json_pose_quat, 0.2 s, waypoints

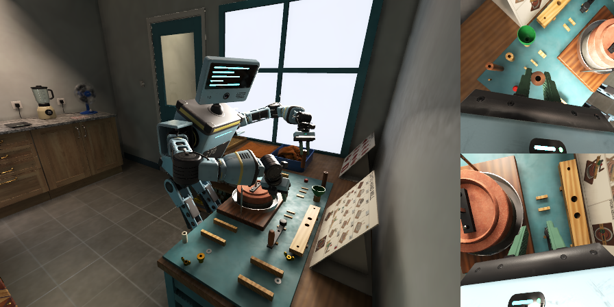R 563 -150 145, 9 47 -88, 99 0 10, 38. L 567 234 236, 26 -43 -87, -86 -51 0, 23. Base. Camera 800 -944 651, -49 79 -35, 85 53 1
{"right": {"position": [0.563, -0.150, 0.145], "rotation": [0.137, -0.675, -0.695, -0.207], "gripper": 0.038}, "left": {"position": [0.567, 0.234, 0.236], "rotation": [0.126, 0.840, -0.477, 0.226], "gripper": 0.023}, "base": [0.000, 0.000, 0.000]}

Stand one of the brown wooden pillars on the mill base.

{"right": {"position": [0.580, -0.152, 0.136], "rotation": [0.129, -0.677, -0.693, -0.212]}, "left": {"position": [0.534, 0.199, 0.253], "rotation": [0.133, 0.825, -0.503, 0.222], "gripper": 0.000}}
